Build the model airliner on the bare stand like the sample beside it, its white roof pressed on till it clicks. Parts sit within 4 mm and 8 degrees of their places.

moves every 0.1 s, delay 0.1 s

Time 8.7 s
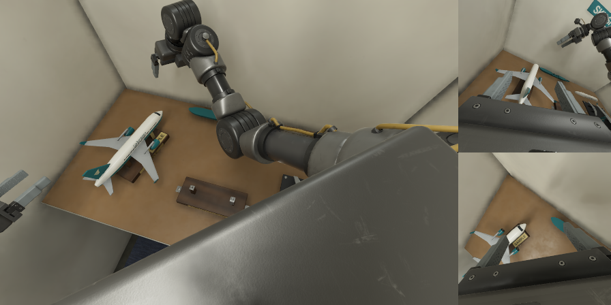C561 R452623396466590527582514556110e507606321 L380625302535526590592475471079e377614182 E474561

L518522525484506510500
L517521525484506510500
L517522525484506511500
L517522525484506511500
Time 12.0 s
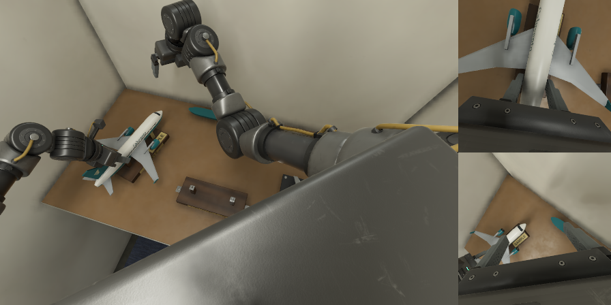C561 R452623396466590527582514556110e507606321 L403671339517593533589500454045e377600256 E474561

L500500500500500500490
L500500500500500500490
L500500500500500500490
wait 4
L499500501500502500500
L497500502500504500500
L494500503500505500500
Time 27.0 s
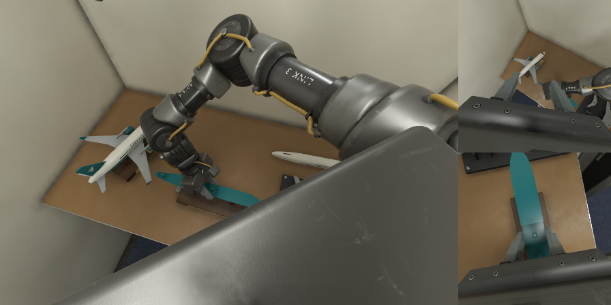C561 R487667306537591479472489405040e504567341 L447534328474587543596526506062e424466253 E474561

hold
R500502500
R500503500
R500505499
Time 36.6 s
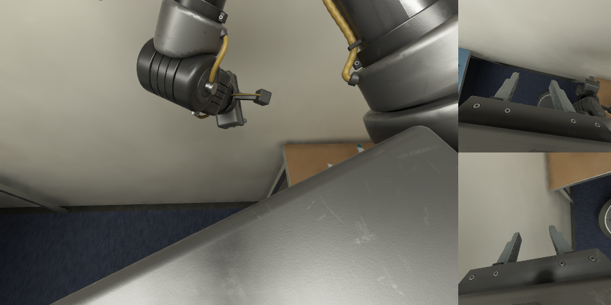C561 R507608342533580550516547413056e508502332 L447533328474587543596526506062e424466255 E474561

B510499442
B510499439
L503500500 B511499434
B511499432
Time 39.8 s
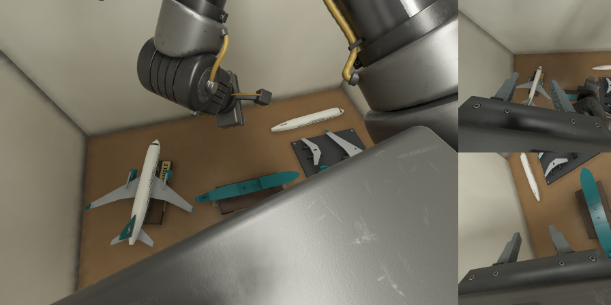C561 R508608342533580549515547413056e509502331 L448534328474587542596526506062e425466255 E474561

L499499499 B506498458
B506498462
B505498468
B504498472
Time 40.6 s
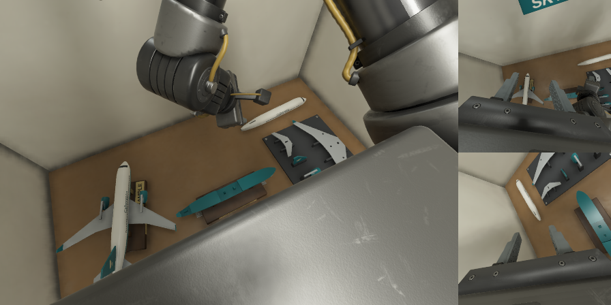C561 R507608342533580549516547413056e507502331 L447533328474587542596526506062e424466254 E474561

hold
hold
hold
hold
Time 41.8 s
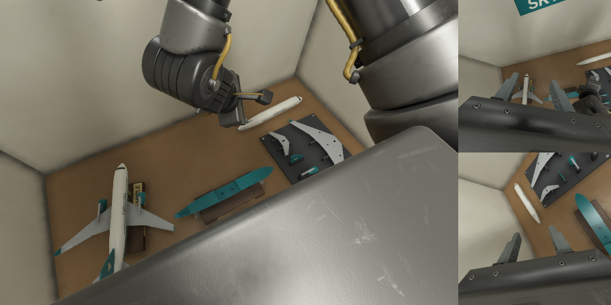C561 R510610343534581547512546412059e510503334 L447533328474587543596526506062e424466254 E474561

R539530523493515506500
R542531522494516506500e560526535
R542531519494516507500e566531531
R542530516495516507500e569531525
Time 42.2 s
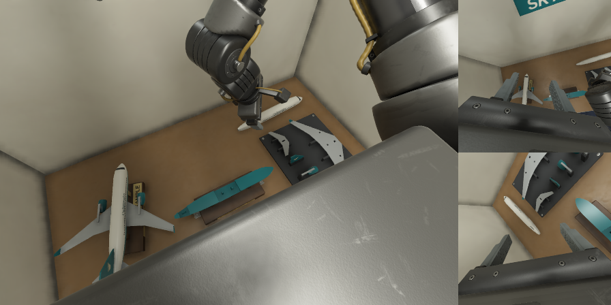C561 R524621352536588533491538408098e530512348 L447534328474587542596526506062e424466253 E474561

R542530515496516507500e574535519
R542531513496515507500e577539512
R543532512496515508500e575538503
R544532511497516508500e573537496
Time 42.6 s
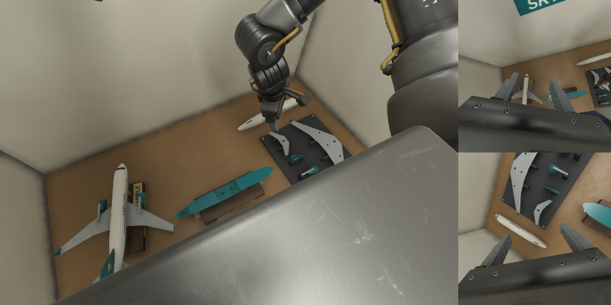C561 R542634358532593518466529411098e560527357 L447534328474587543596526506062e424466253 E474561

R543531508497515508500e569536489
R543531507498515508500e567535483
R543531505498515508500e562534478
R544531504499515508500e558531473 Le501500500
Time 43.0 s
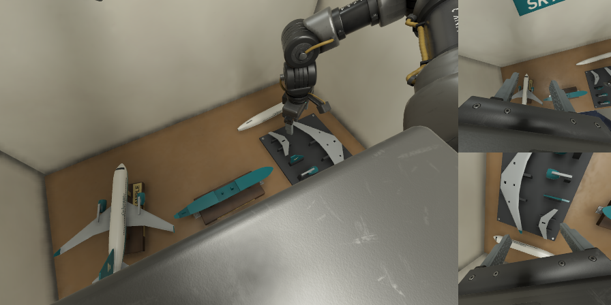C561 R559648362524597507444520419098e589542353 L447534328474587542596526506062e423466253 E474561

R544532502499514508500e553529470
R545531501500514508500e545523470
R544530500500514508500
R544531498500514508500
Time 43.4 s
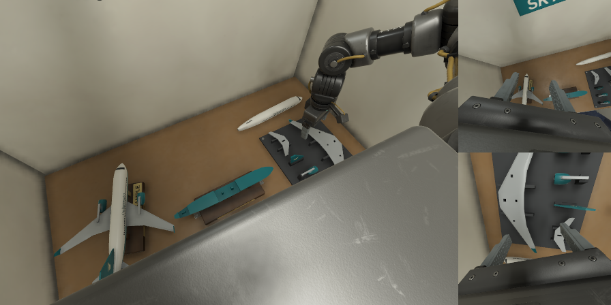C561 R576659364516599501429512431098e610554342 L447533328474587543596526506062e424466253 E474561

R542530497501513508500
R539527497501512507500
R531520497501510505500
R520513499501506503500
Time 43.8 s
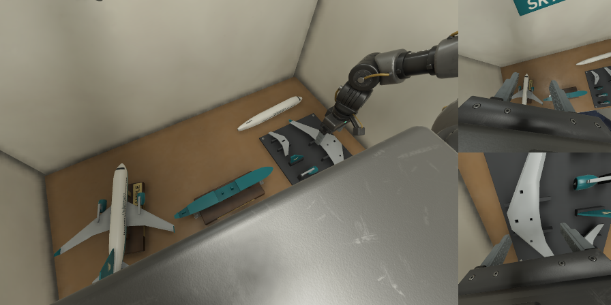C561 R596674363503600499415502448098e621558332 L447534328474587542596526506062e424466253 E474561

R509506500501503502500
R502502499
hold
hold
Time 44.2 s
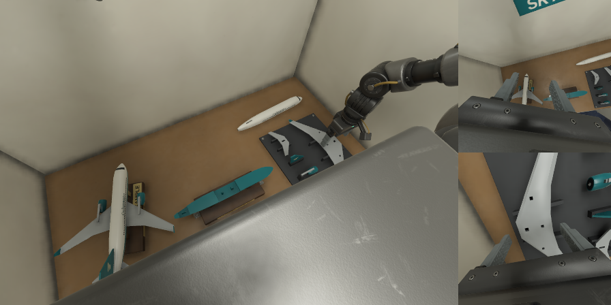C561 R601677362500600500412500453098e623560330 L447534328474587542596526506062e423466253 E474561

hold
hold
hold
R499499500
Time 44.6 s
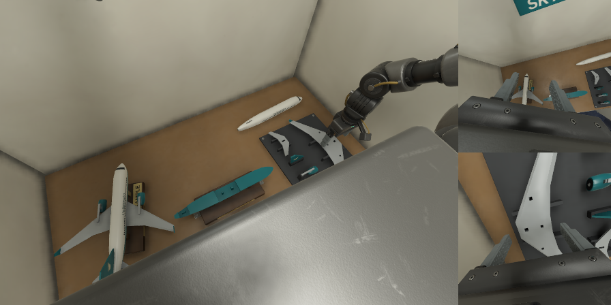C561 R601677362500600500412500453098e623560330 L447534328474587542596526506062e424466253 E474561

hold
hold
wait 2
R500504500
R500509500
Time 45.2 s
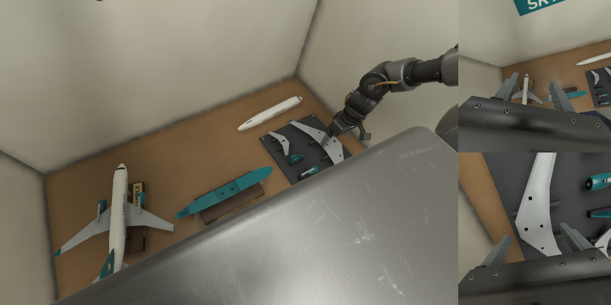C561 R601677362500600500412500453098e623560330 L447534328474587542596526506062e424466253 E474561

R500514499
R499517499
R500514500
R500510500
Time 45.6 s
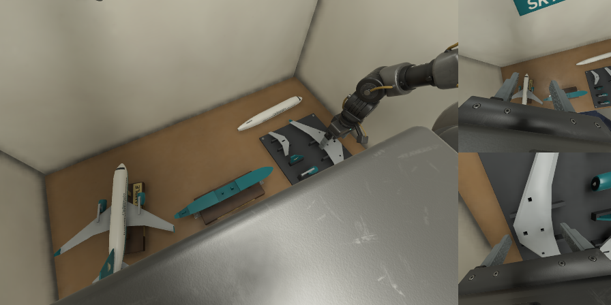C561 R601681362500600500412500453098e621562331 L447534328474587542596526506062e424466253 E474561

hold
hold
hold
R500500500500499499474
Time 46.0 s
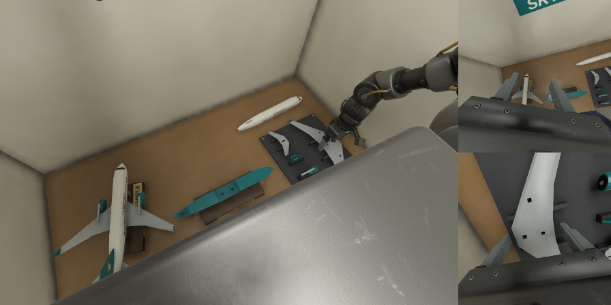C561 R601685362500600500412500453098e620564332 L447534328474587542596526506062e424466253 E474561

hold
R499500500500500500500
hold
hold
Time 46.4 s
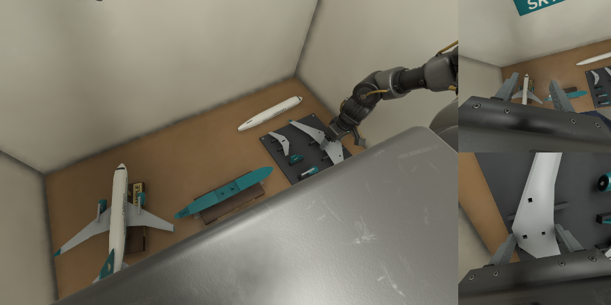C561 R601685362501600500412501453077e620564332 L447534328474587542596526506062e424466253 E474561

hold
R500499500500500500493
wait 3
R500500500500500500504
hold
hold
R500492499
R498484498
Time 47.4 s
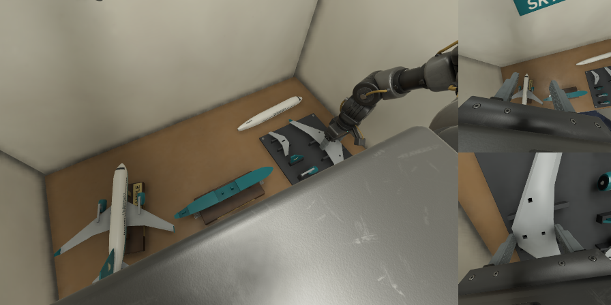C561 R601685362501600500412501453077e620564332 L447534328474587542596526506062e424466253 E474561

R487477493
R475474487
R464473481
R458476478
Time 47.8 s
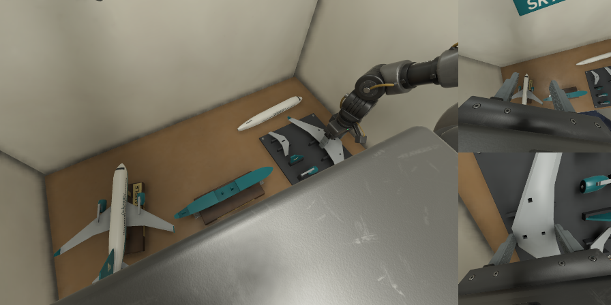C561 R598678360501600500412501453077e623560330 L447534328474587542596526506062e423466253 E474561

R455478476
R454480476
R454482476e483499516
R453483475e476499521
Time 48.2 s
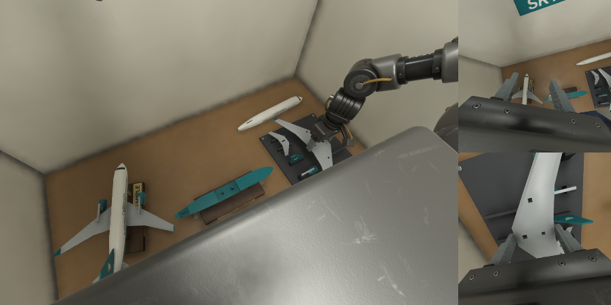C561 R579667350501600501412501453077e622558332 L447534328474587542596526506062e424466253 E474561

R453485475e471500524
R452486475
R452488475
R452490474
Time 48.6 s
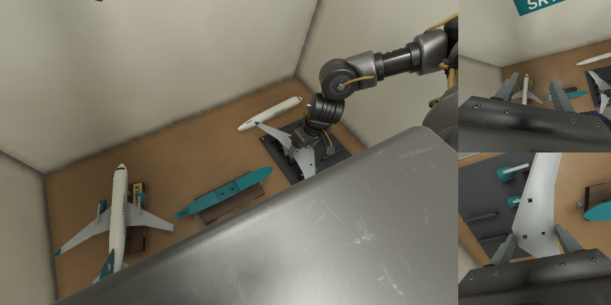C561 R559661340501600500412501453077e610558341 L447534328474587542596526506062e424466253 E474561

R452493474
R452495474e438506526
R452497474e433505523
R451498474
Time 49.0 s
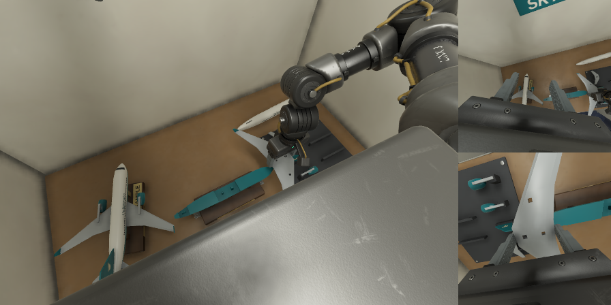C561 R539658329501600500412501453077e588561352 L447534328474587542596526506062e424466253 E474561

R451500474
R450502474
R452505474e429509499
R453507474e428501495
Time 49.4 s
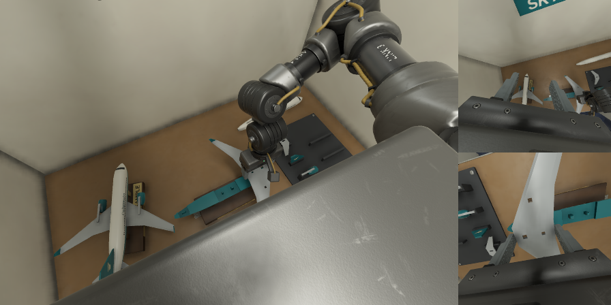C561 R519658319501600500412501453077e558565357 L447533328474587542596526506062e424466253 E474561

R455509476e434501490
R459510479e446507486
R474513485500499500500e468512489
R489514494
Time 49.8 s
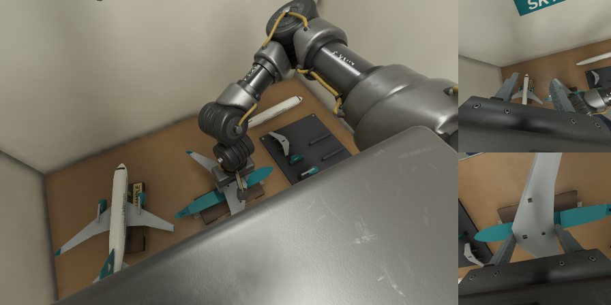C561 R501662309501600500412501453077e531567354 L447534328474587542596526506062e424466253 E474561

R499510499
hold
hold
hold
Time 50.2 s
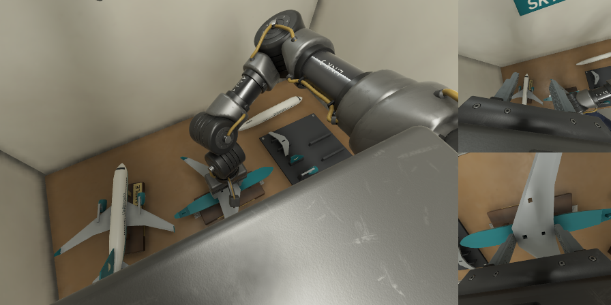C561 R497666307501600500412501452077e528570352 L447534328474587542596526506062e424466253 E474561

hold
hold
R500501500
R500502501
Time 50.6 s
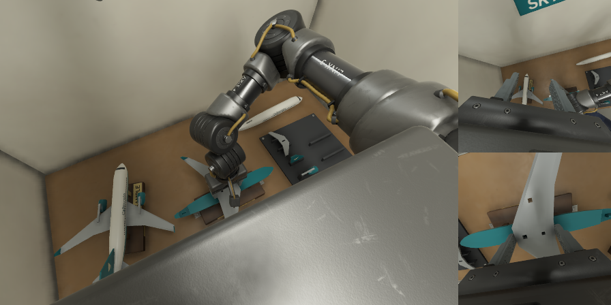C561 R498666307501600500412501452077e528570352 L447534328474587542596526506062e424466253 E474561

R500503501500501501500
R500504500
R500506499500500500500
R500507499
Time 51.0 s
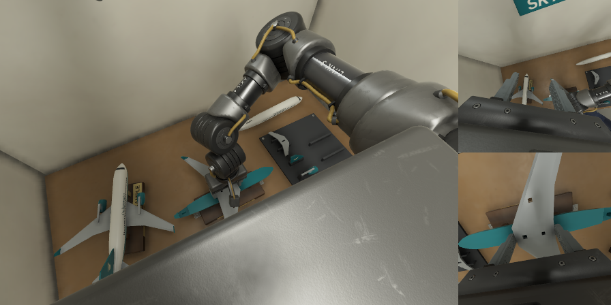C561 R497667307500600500412500453077e529572352 L447534328474587542596526506062e424466253 E474561

R500506500
R500505500
hold
hold
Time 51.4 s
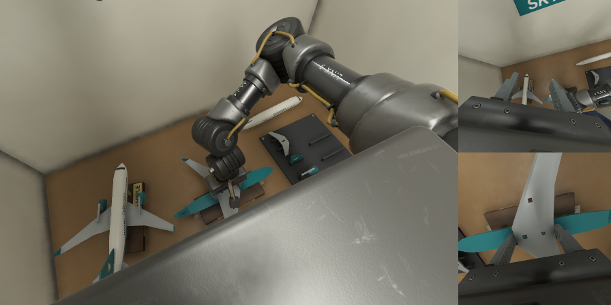C561 R498670307501600500412501453077e529574351 L447534328474587542596526506062e424466253 E474561

hold
R500500500500500500510
hold
hold
hold
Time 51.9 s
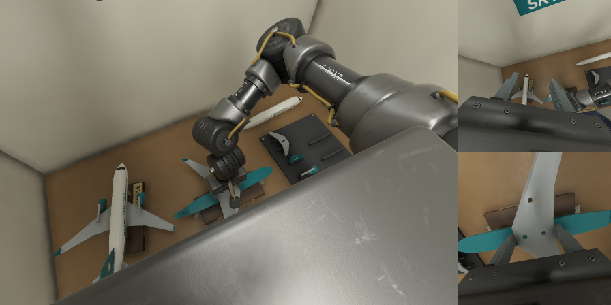C561 R498670307500600500412500452078e530574351 L447534328474587542596526506062e424466253 E474561

hold
hold
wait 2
R500492500
R502484502
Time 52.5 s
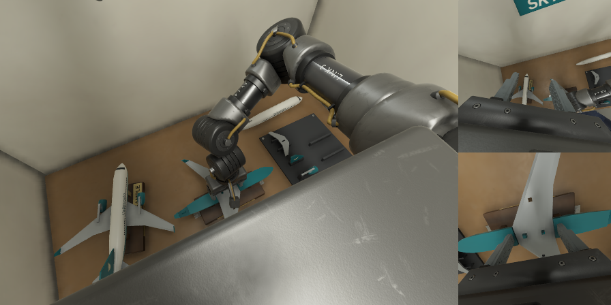C561 R498670307500600500412500453087e530574351 L447534328474587542596526506062e424466253 E474561

R511479512502500501500
R523480524505500501463
R532488535509500503500
R538496542512500505500
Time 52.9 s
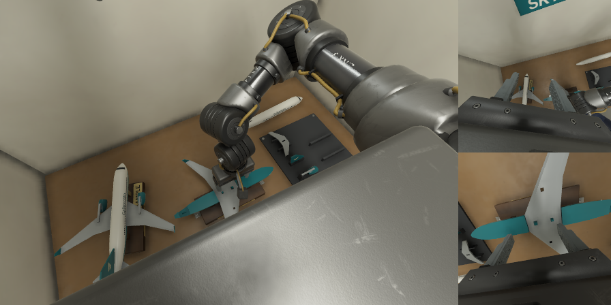C561 R504662314499600505412501453087e535567355 L447534328474587543596526506062e424466253 E474561

R540502545514500506500e559497507
R540504545514500506500
R538507543510500504500
R539509541
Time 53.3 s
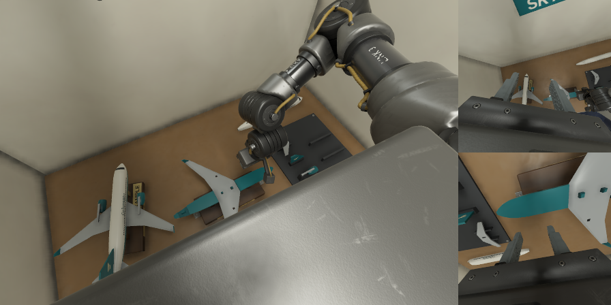C561 R520662332491597523412503453050e559565357 L447533328474587542596526506062e424466253 E474561

R540512540498500499500
R541515539493500497500e557492484
R539517537489500496500e536491488
R538519535486500495500e520493493
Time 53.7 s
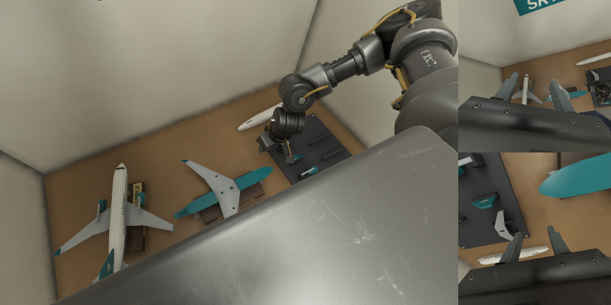C561 R536668349493598519412503453050e588564352 L447533328474587543596526506062e423466253 E474561

R536520534487500495500
R534520533490500496500
R527516525494500497500
R518511516497500499500
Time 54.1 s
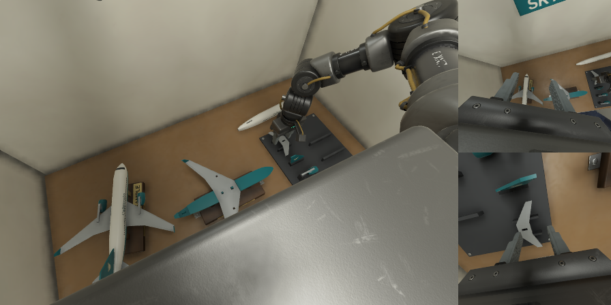C561 R550676361499600503412501453050e594564349 L447533328474587542596526506062e424466253 E474561

R509505507
hold
R500500500500500499500
R499500500
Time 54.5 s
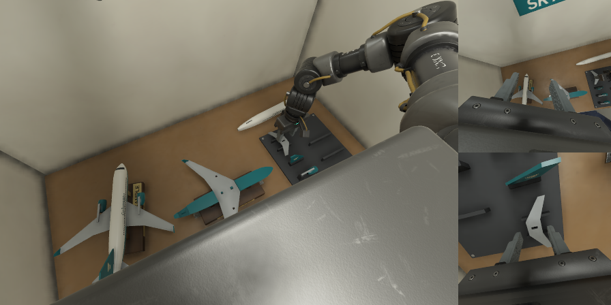C561 R554679366500600500412500453050e594565349 L447533328474587542596526506062e423466253 E474561

hold
R500504500
R500511499
R500516499
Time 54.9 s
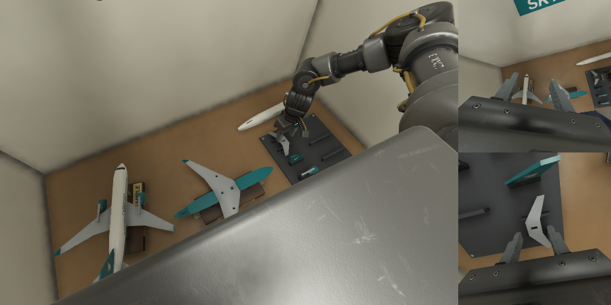C561 R554680366500600500412500453050e594565349 L447533328474587542596526506062e424466253 E474561

R499516500
R499513500
hold
hold
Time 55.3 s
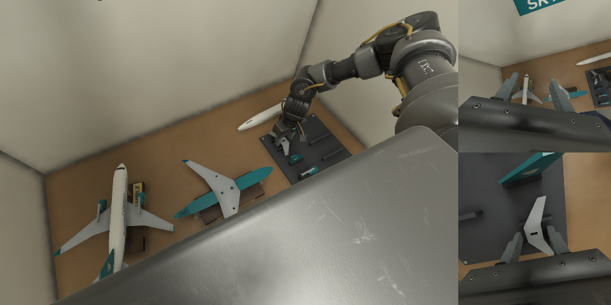C561 R554686366501600500412500453050e591569349 L447533328474587542596526506062e424466253 E474561

hold
R500499500500500500476
R500500500
R500500500
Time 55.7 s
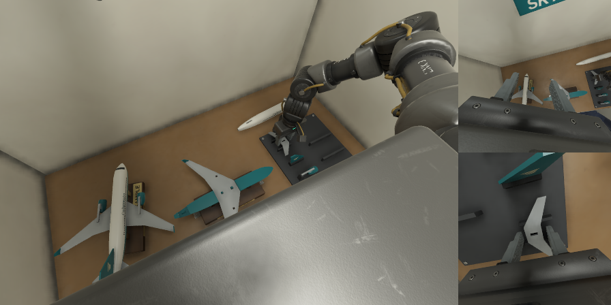C561 R554686366501600500412500453039e591570349 L447533328474587542596526506062e424466253 E474561

hold
hold
R500500500500500500493
hold
R500500500500500500504
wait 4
R500492499
R498484498
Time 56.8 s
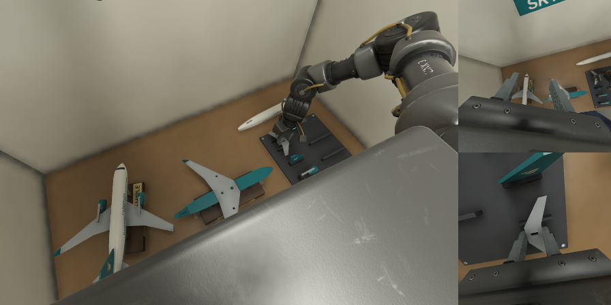C561 R554686366501600500412500453031e591570349 L447533328474587542596526506062e424466253 E474561

R488475491
R477470481e496484505
R468469473e488484508
R463470469
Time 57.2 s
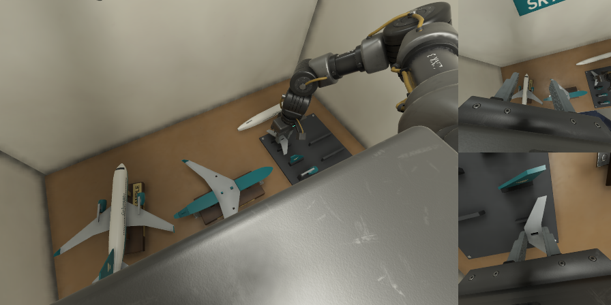C561 R551678363500600500412500453031e592564350 L447533328474587542596526506062e423466253 E474561

R461473467
R460474466
R460477466
R459478466
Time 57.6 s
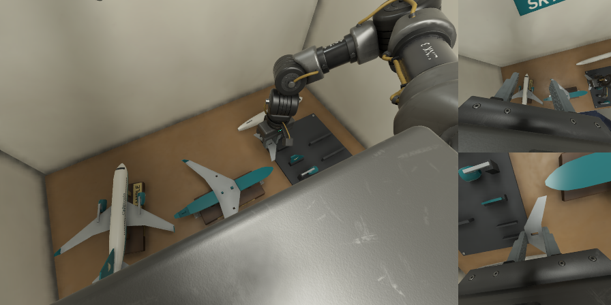C561 R534665349500600500412501453031e584560354 L447533328474587542596526506062e424466253 E474561

R457481464e450494511
R457483464e445495508
R456486463e440496505
R457489463e440499501
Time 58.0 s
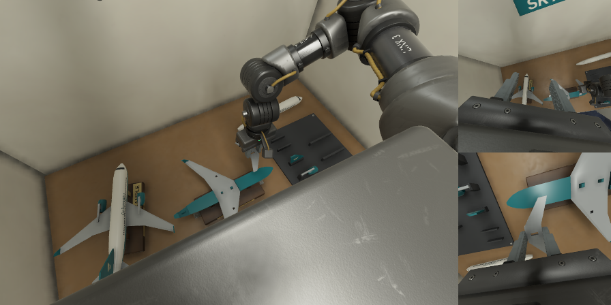C561 R517657334500600500412500453031e564558358 L447533328474587542596526506062e424466253 E474561

R456492463e437502496
R455495463e435503491
R456499462e436506486
R455501462e434499481
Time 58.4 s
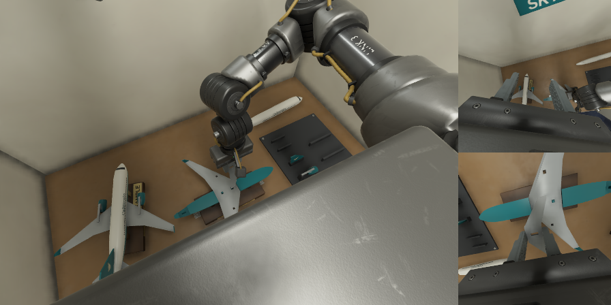C561 R499653319501600500412501453031e538558357 L447534328474587542596526506062e424466253 E474561

R455504463e436496477
R456507463e442501474
R457510463e449510471
R458513464e454514469
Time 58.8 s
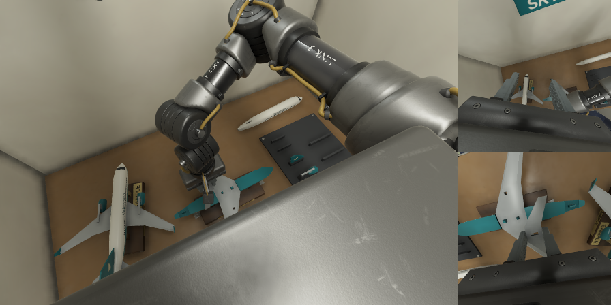C561 R481655304501600500412501453031e512559347 L447534328474587542596526506062e424466253 E474561

R463516469
R471518476500500501500
R483518486
R494516495
